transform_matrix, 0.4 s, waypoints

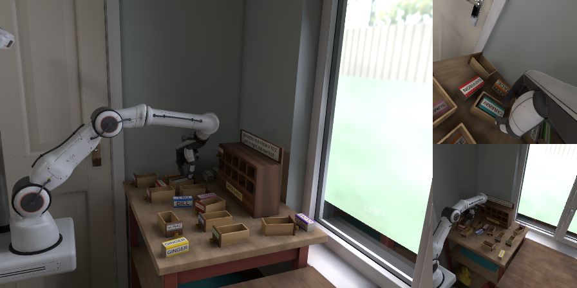R 675 178 67, 0 0 -100, -27 96 0, 21, tips 21 37 176, 21 95 178, 9 65 89, -15 61 79, -31 59 72. Base. Camera 188 -1279 600, 39 89 -25, 92 -39 3
matrix: -0.963 -0.270 0.003 0.675 -0.270 0.963 0.003 0.178 -0.003 0.002 -1.000 0.067; gripper: 0.021; thumb: 0.021 0.037 0.176; index: 0.021 0.095 0.178; middle: 0.009 0.065 0.089; ring: -0.015 0.061 0.079; little: -0.031 0.059 0.072
base: 0.000 0.000 0.000

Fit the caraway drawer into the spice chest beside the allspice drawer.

matrix: -0.960 -0.279 -0.020 0.678 -0.278 0.960 -0.046 0.179 0.032 -0.039 -0.999 0.067; gripper: 0.038; thumb: 0.021 0.025 0.176; index: 0.021 0.106 0.178; middle: 0.008 0.063 0.101; ring: -0.015 0.058 0.086; little: -0.031 0.058 0.078
